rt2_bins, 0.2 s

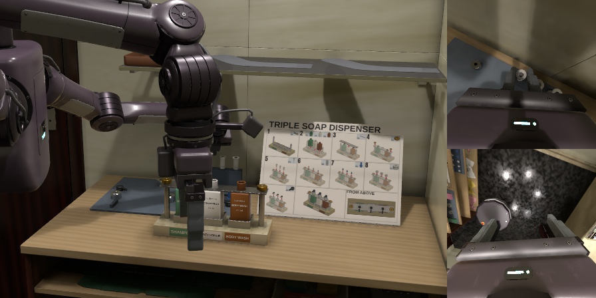R 391 -469 368, 0 0 -100, 0 -100 0, 110. L 576 690 134, -4 70 -71, 100 6 0, 23. Base. Camera 304 -1304 721, 15 95 -28, 99 -16 1

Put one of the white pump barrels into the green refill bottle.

0 128 128 128 128 128 128 0 128 128 149 128 128 128 206 128 128 128
